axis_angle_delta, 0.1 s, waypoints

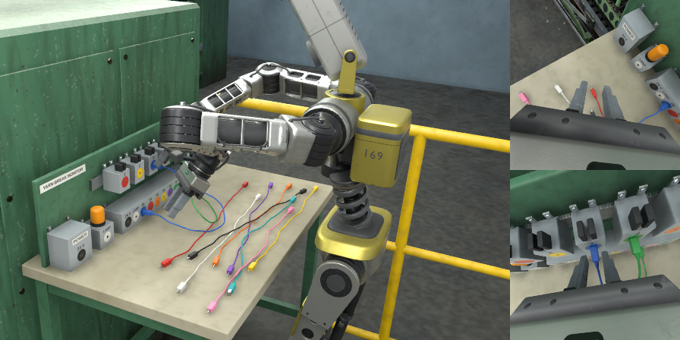R 587 2 184, 59 1 -81, 2 -100 0, 26. L 398 254 175, 41 42 -81, 71 -70 0, 29. Base. Camera -263 1305 809, 35 -85 -38, -91 -40 6

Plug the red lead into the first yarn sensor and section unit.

right position: -4.3 -5.2 2.0; rotation: 0.00 0.00 -1.00 14.8; gripper: 2.9
left position: 0.8 -1.8 -6.0; rotation: 0.00 0.00 1.00 22.0
